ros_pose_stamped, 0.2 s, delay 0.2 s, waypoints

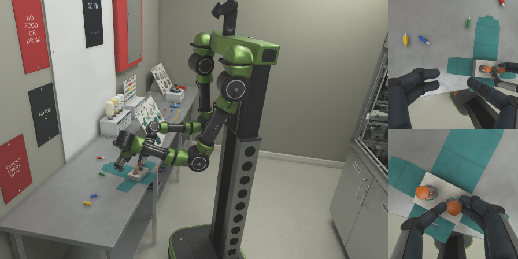R 432 -124 897, 32 -2 -95, -9 -100 -1, 22, tips 0 -20 145, 12 19 146, -12 20 146. L 535 33 1008, 22 -27 -94, -61 -79 9, 45, tips 0 32 129, 12 -30 131, -12 -30 131. Base. Camera 578 1271 1780, -28 -87 -41, -96 28 7
right_pose: {position: {x: 0.4320, y: -0.1245, z: 0.8972}, orientation: {x: 0.986, y: -0.047, z: 0.161, w: 0.003}}
right_gripper: {position: 0.0224}
right_thumb: {thumb_x: 0.0000, thumb_y: -0.0199, thumb_z: 0.1448}
right_index: {index_x: 0.0115, index_y: 0.0194, index_z: 0.1459}
right_middle: {middle_x: -0.0115, middle_y: 0.0197, middle_z: 0.1458}
left_pose: {position: {x: 0.5349, y: 0.0332, z: 1.0078}, orientation: {x: 0.935, y: -0.309, z: 0.148, w: 0.098}}
left_gripper: {position: 0.0446}
left_thumb: {thumb_x: 0.0000, thumb_y: 0.0316, thumb_z: 0.1294}
left_index: {index_x: 0.0115, index_y: -0.0301, index_z: 0.1305}
left_middle: {middle_x: -0.0115, middle_y: -0.0301, middle_z: 0.1305}
base: {forward: 0.0000, left: 0.0000, turn_left: 0.000}

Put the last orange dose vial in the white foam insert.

right_pose: {position: {x: 0.4321, y: -0.1239, z: 0.8969}, orientation: {x: 0.986, y: -0.051, z: 0.160, w: 0.008}}
right_gripper: {position: 0.1025}
right_thumb: {thumb_x: 0.0000, thumb_y: -0.0664, thumb_z: 0.1487}
right_index: {index_x: 0.0115, index_y: 0.0663, index_z: 0.1491}
right_middle: {middle_x: -0.0115, middle_y: 0.0612, middle_z: 0.1497}
left_pose: {position: {x: 0.5350, y: 0.0332, z: 1.0078}, orientation: {x: 0.936, y: -0.305, z: 0.148, w: 0.097}}
left_gripper: {position: 0.0450}
left_thumb: {thumb_x: 0.0000, thumb_y: 0.0316, thumb_z: 0.1293}
left_index: {index_x: 0.0115, index_y: -0.0302, index_z: 0.1304}
left_middle: {middle_x: -0.0115, middle_y: -0.0302, middle_z: 0.1304}
base: {forward: 0.0001, left: 0.0001, turn_left: -0.001}
